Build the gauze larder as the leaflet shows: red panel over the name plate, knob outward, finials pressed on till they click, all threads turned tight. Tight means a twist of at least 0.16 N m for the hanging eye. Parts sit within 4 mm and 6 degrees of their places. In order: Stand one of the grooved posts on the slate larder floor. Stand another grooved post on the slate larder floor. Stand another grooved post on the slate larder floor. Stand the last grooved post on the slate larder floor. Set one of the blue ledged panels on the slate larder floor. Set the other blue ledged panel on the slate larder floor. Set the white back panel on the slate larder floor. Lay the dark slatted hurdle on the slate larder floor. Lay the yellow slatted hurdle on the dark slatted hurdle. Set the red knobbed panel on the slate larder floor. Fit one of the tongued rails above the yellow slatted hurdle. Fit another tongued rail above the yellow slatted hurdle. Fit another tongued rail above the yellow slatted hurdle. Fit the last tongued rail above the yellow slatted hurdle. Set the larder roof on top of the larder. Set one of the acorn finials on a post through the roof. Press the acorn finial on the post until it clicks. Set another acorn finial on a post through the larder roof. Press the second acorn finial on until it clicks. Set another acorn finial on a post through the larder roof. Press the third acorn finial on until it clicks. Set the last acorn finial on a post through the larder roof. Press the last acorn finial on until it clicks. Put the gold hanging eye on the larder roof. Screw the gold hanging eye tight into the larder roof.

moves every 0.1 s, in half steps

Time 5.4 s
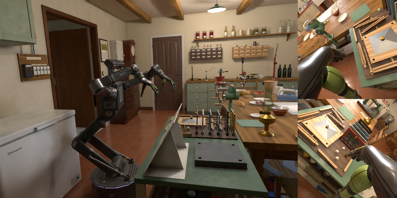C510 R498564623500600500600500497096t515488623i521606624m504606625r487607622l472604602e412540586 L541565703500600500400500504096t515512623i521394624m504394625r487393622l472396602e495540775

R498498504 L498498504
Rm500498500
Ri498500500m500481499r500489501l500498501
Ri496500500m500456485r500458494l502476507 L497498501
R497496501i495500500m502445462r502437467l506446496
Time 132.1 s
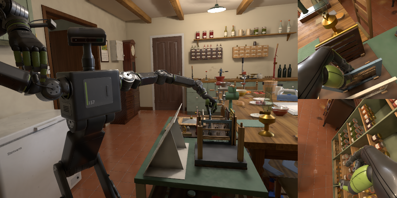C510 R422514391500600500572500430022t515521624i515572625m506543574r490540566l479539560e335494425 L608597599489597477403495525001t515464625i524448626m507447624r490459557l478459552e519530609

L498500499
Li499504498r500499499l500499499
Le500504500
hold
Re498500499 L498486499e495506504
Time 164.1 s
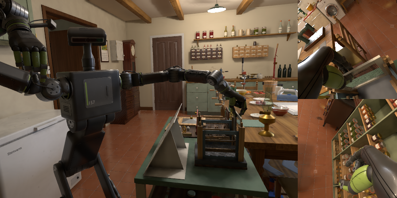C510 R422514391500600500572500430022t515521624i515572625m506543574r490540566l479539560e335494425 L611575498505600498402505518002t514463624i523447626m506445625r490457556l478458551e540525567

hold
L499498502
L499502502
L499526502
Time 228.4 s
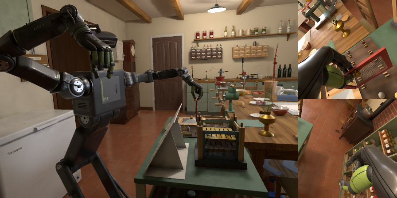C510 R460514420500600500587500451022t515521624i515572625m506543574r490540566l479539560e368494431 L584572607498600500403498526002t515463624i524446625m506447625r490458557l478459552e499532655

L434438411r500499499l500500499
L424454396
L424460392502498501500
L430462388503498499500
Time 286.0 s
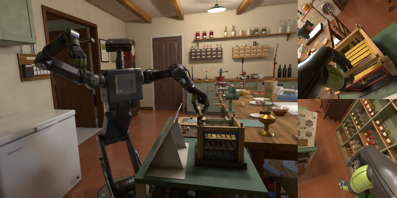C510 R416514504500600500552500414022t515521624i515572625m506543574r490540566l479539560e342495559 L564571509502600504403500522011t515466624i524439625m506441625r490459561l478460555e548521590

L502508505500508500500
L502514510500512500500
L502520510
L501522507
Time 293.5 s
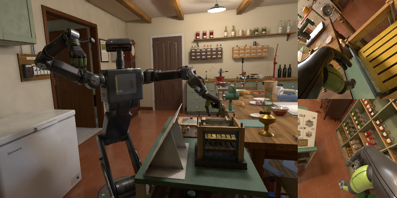C510 R416514504500600500552500414022t515521624i515572625m506543574r490540566l479539560e342495559 L594584537504600506404503528031t515476624i524431625m506430626r490460566l478461559e569526617

L594530591505498498500e529508574
L591530593505500498500e525512572
L588530599507500499500e521514572
L586530602507498499500e516516572
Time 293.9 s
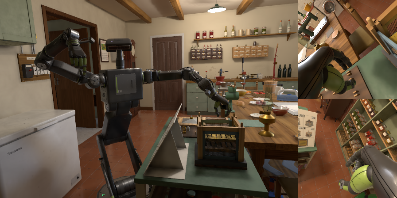C510 R416514504500600500552500414022t515521624i515572625m506543574r490540566l479539560e341495559 L611590554505599510404502528031t515476624i524431625m506430626r490460566l478461559e574528632

L582532605505498498500e513516570
L579530607505498498500e508510570
L572530608507500499500
L567532613507500499500
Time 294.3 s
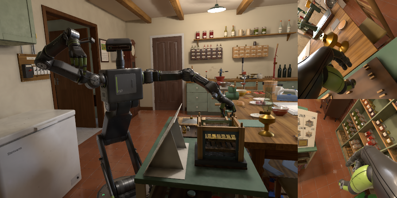C510 R417514504500600500552500414022t515521624i515572625m506543574r490540566l479539560e342494559 L630598580505599516404501527031t515476624i524431625m506430626r490460566l478461559e576531648

L562530614505500498500
L558528617505498498500
L553530618505498498500
L547530620507500499500
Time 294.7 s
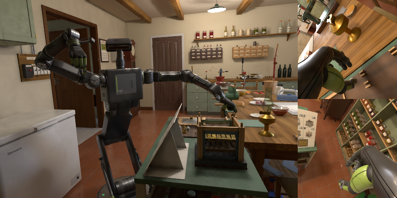C510 R417514504500600500552500414022t515521624i515572625m506543574r490540566l479539560e342494559 L643605605506598520403501526031t515476624i524431625m506430626r490460566l478461559e575534662

L545530624508500498500
L543530624506498497500
L540528625505498498500
L538528624505500498500
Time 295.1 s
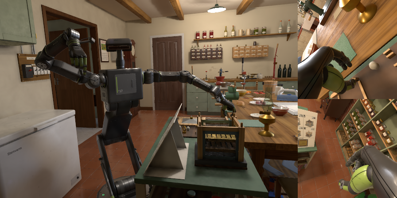C510 R417514504500600500552500414022t515521624i515572625m506543574r490540566l479539560e342494559 L653612632507597525403500526031t515476624i524431625m506430626r490460566l478461559e573536673

L538528620505500498500
L538526615507498499500
L533520597505498498500
L522514573504500497500
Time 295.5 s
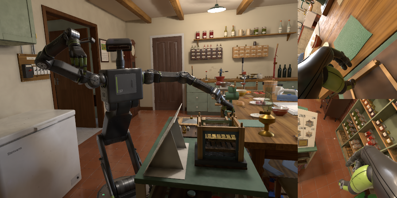C510 R417514504500600500552500414022t515521624i515572625m506543574r490540566l479539560e342494559 L660618655507595529403500525031t515476624i524431625m506430626r490460566l478461559e571537676

L512508545e504500497
L506502519
hold
hold
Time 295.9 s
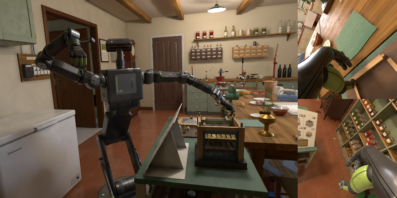C510 R417514504500600500552500414022t515521624i515572625m506543574r490540566l479539560e342494559 L662619659508595529403500525031t515476624i524431625m506430626r490460566l478461559e572537676

hold
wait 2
L495496497
hold
hold
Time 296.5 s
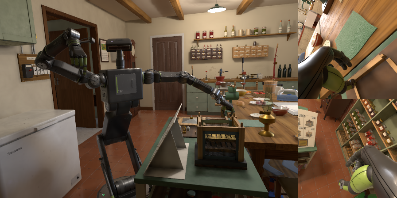C510 R417514504500600500552500414022t515521624i515572625m506543574r490540566l479539560e342494559 L661619659508595530403500525031t515476624i524431625m506430626r490460566l478461559e571537676

L496496500
hold
hold
L501512498502500501500
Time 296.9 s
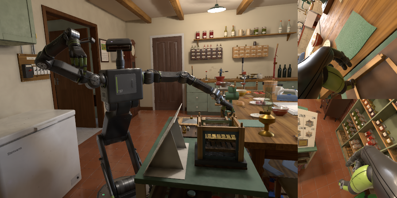C510 R417514504500600500552500414022t515521624i515572625m506543574r490540566l479539560e342494559 L661619658508595529403500525031t515476624i524431625m506430626r490460566l478461559e571537676

L502534496
L500544496499502502500
L499540497
L500526500
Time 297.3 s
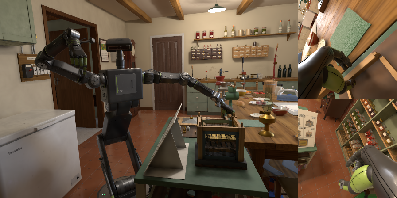C510 R417514504500600500552500414022t515521624i515572625m506543574r490540566l479539560e342494559 L662627658507595529403499526031t515476624i524431625m506430626r490460566l478461559e573541671

hold
hold
hold
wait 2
Lt500495500i500508500m500506500
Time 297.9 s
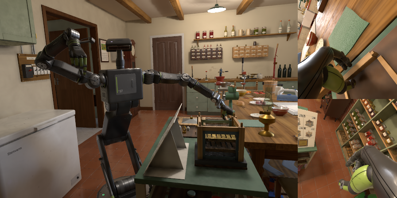C510 R417514504500600500552500414022t515521624i515572625m506543574r490540566l479539560e342494559 L662629658507595529403499526031t515476624i524431625m506430626r490460566l478461559e573542669

Li500510500
Lt500495500i500505500m500506500
Lt500495500i500504500m500506500
Lt500496500
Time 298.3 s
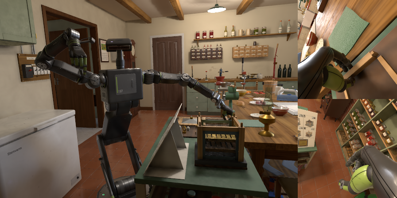C510 R417514504500600500552500414022t515521624i515572625m506543574r490540566l479539560e342494559 L662629658507595529403499526017t515470625i524439625m506437626r490460566l478461559e573542669

Lt500498500i500501500m500501500
Lt500494498i499503499m500503498r500500499
Lt501490497i499505498m500505498r500500497l501500497
hold
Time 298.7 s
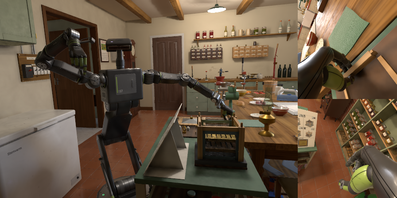C510 R417514504500600500552500414022t515521624i515572625m506543574r490540566l479539560e342494559 L662629658507595529403499526012t515467624i524440625m506440625r490460565l478461559e573542669

Li499506499r500500497
Lr500500497l501499498
Li499505499l501499498
Lt500494499i500504499r500500497l500500498
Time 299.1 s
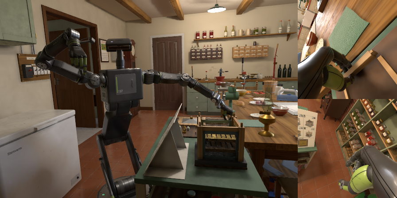C510 R417514504500600500552500414022t515521624i515572625m506543574r490540566l479539560e342494559 L662629658507595529403499526010t515467624i523442626m507441625r490460562l479460555e573542669

L496490498t500496499i500502499m499502499r500500497l500500498
L496470495t500497499m500501499r500499498
L495452484500504500500t500498499i500501499
L487450452500514500500m500501500r499499501l500500501
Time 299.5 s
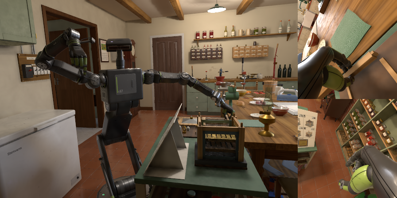C510 R417514504500600500552500414022t515521624i515572625m506543574r490540566l479539560e342494559 L661624657507595529404499527011t515468624i524442625m507441625r491459559l479460553e572539673

L481456417503524499500t501496499r499499502l500500502
L477458390503532499500t501493498i499503499m499503499r500499501l500500501
L473456377500536500500t501492498r500499499l500499499
L473456372500536500500r500499498l500499498
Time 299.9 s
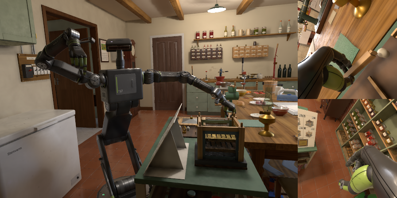C510 R417514504500600500552500414022t515521624i515572625m506543574r490540566l479539560e342494559 L657615635514595528412499547011t515467624i524441625m506441625r490458560l478459554e572536673

L472454374500536500500i499504499r500499497l500499498e512486468
L469454375500538500500l500500498
L465454377501538498500m500503499r500499498
L459456381501538498500l500500499
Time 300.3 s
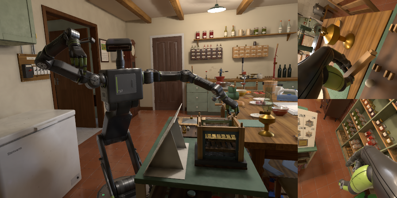C510 R417514504500600500552500414022t515521624i515572625m506543574r490540566l479539560e342494559 L651606608522595524428499570010t515467624i523441625m506441625r490457557l478459552e574534666

L454454383500538500500t500494499
L448452384500538500500
Re499500502 L442452388498538499500t500495499i500503499e505482460
L435454393498538499500t501496499m500502499r500501501l501500501
